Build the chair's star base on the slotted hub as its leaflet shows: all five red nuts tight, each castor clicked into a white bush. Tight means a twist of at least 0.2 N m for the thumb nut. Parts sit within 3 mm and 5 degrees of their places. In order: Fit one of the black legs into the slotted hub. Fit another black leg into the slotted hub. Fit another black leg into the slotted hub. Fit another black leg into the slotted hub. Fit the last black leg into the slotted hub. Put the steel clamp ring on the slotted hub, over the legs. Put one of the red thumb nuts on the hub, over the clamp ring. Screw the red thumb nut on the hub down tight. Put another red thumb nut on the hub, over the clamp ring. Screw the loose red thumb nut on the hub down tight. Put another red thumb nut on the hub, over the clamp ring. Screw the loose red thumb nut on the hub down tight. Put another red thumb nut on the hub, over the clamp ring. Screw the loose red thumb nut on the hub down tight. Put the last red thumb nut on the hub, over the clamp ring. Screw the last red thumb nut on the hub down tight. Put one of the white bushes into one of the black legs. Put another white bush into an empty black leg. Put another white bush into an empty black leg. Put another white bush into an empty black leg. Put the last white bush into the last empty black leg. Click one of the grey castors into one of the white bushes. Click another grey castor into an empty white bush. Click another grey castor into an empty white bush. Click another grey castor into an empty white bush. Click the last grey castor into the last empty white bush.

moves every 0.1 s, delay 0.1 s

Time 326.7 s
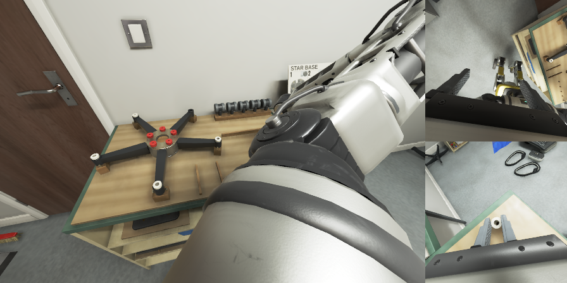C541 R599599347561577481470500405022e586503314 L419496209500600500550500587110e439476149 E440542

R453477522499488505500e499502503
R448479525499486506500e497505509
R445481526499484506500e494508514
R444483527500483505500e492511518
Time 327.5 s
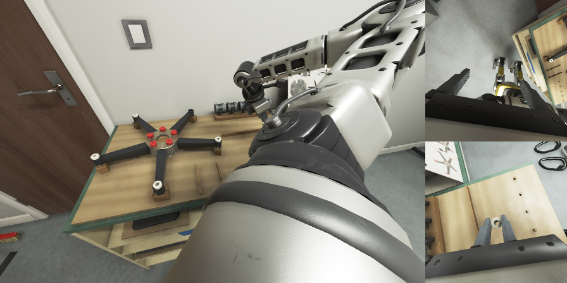C541 R553583369551586508519497402022e579512328 L420496209500600500550500587110e439476149 E440542

R442499529502476502500
R442500529503476501500
R442501528504477500500
R442502528504478499500
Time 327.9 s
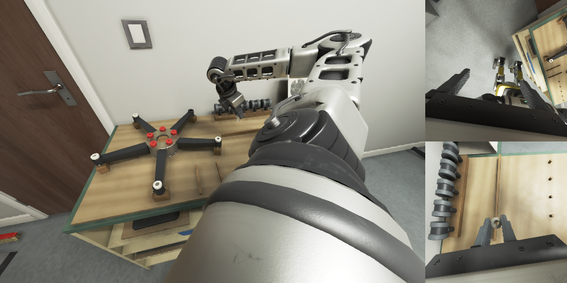C541 R527583382543586527552501415022e568528341 L419496209500600500550500587110e439476149 E440542

R442503528504479498500
R442504528504480497500
R442504528505481496500e452536511
R442504527506482496500e451524508
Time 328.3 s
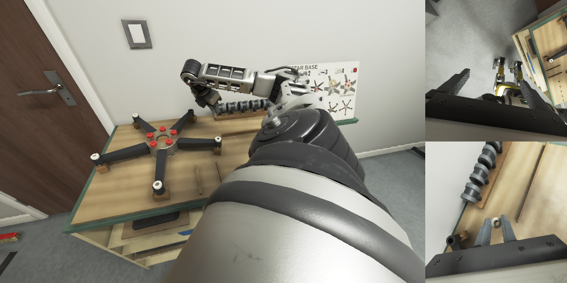C541 R505584393536584541574502432022e554544347 L419496209500600500550500587110e439476149 E440542

R444504526506483496500e452516505
R449505524505485496500e456507503
R460504519504489497500e466501501
R474502513503492498500
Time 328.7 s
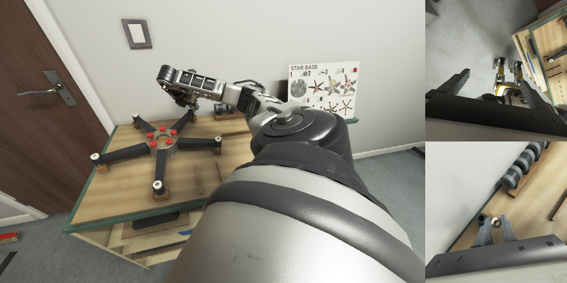C541 R479586405529578556589500454022e529551350 L419496209500600500550500587110e439476149 E440542

R488501507502496499500
R497500503
hold
hold
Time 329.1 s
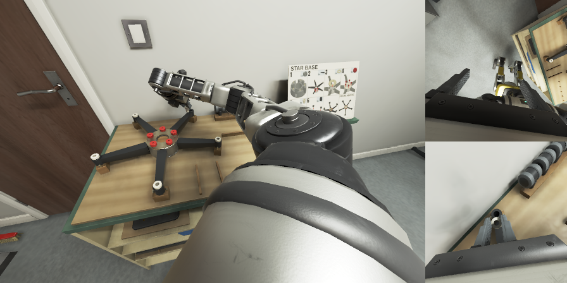C541 R474586407527576559591500458022e526552349 L419496209500600500550500587110e439476149 E440542

hold
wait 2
R502500503501500504500
R504501507502500508500
R508503511505499513500
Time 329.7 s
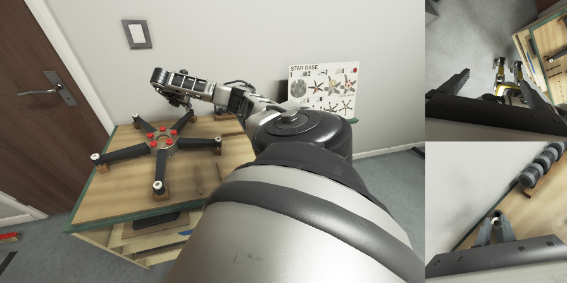C541 R475587409523577560591506458022e530552350 L419496209500600500550500587110e439476149 E440542

R508503512507499516500
R507502510506500514500
R505501507504500510500
R503502504502500505500
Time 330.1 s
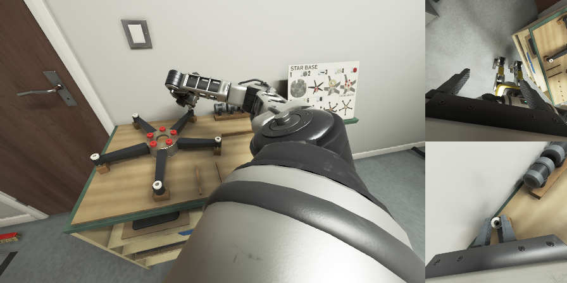C541 R478588413507574567588527460022e541550349 L419496209500600500550500587110e439476149 E440542

R501503501
R501503499
R502502499
R503501499
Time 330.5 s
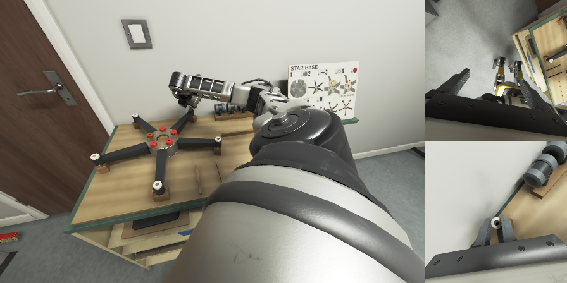C541 R479589413506574567587529460022e542550349 L419496209500600500550500587110e439476149 E440542

hold
R501501500498500496500
R500501500496500491500
R498502501494500487500
